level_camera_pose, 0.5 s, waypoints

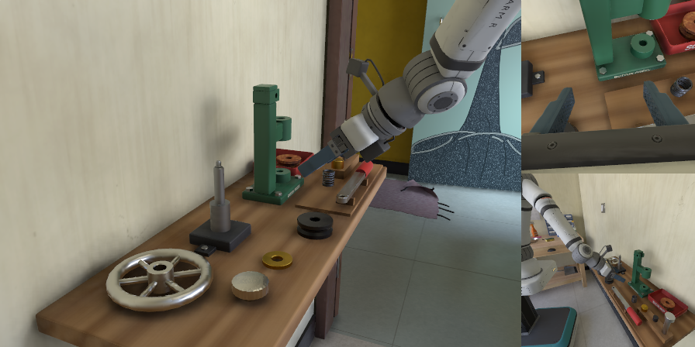R 98 225 723, -64 65 42, 55 0 83, 78. Camera 314, 0 32 95, 100 0 0
R525556431436565542555500583078

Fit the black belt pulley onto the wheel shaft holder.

R523564411436564543555500583078
